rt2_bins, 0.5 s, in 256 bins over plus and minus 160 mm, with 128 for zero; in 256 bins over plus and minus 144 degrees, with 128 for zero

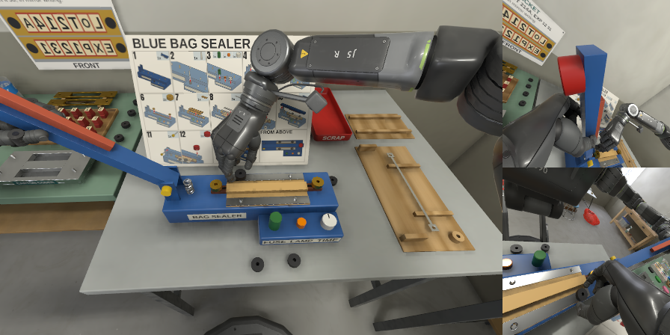R 455 -6 87, 0 0 -100, -65 76 0, 18, tips 15 24 124, 15 70 125, 7 44 74, -10 40 66, -21 39 59. L 432 269 243, -3 -99 -17, -100 3 0, 16, tips 15 -25 124, 15 -66 126, 6 -45 62, -10 -43 55, -22 -41 51. Base. Head -4 40. Camera 167 -4 446, 63 -6 -77, -7 -100 1

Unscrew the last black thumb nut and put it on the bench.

0 127 129 129 128 128 84 209 128 128 128 128 128 128 128 128 128 128 128 128 128 128 128 128 128 128 128 128 128 252 128 128 128 128 128 128 128 128 128 128 128 128 128 128 128 128 128 128 128 128
